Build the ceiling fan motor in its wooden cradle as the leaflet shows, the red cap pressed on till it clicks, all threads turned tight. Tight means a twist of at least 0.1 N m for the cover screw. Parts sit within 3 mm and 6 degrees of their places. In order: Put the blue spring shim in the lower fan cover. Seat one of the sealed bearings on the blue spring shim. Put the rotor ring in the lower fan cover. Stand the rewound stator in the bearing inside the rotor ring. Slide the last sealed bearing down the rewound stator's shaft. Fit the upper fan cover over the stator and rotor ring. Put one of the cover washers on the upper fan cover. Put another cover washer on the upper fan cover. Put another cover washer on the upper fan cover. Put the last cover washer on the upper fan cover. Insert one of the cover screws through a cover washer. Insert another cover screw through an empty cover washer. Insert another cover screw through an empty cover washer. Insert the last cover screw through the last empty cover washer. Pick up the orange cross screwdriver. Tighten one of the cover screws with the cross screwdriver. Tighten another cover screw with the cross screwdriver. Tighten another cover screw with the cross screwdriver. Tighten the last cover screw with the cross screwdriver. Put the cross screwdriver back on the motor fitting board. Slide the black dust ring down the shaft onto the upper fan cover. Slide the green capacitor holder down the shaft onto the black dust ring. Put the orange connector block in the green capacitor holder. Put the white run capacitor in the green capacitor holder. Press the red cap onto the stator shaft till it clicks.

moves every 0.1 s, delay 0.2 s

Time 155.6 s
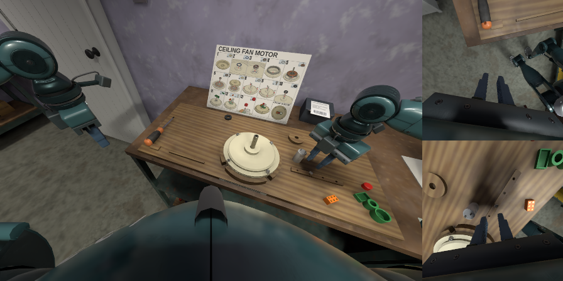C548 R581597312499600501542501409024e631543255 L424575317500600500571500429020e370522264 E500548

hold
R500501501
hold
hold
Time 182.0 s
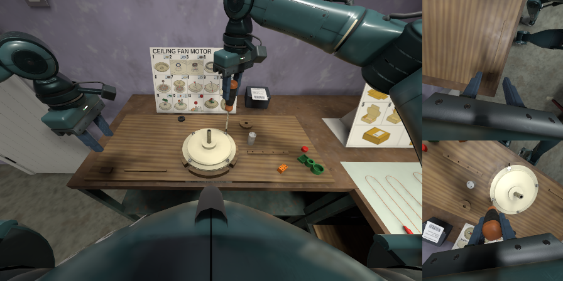C548 R514561353500600501423500436029e575519310 L424575317501600500500500400046e371518263 E500548

R500504500
R500505500
R500507500
R500500500
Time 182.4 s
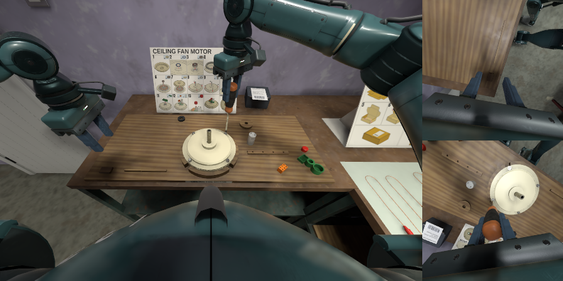C548 R514562353500600501423500436029e576520310 L424575317501600500500500400046e371518264 E500548

hold
hold
hold
hold
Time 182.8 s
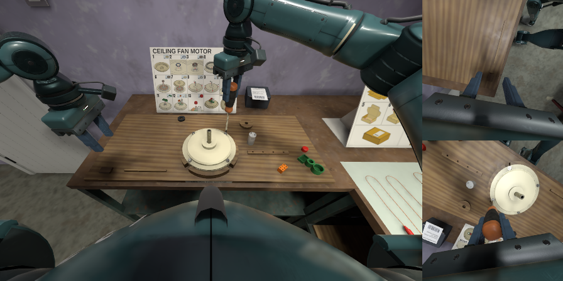C548 R514562353500600501423500436029e576520310 L424575317501600500500500400046e371518263 E500548

hold
R500504500
R500507500500504500500
R500508500500524500500
R500508501499546500500
R500508501499557500500e501499499
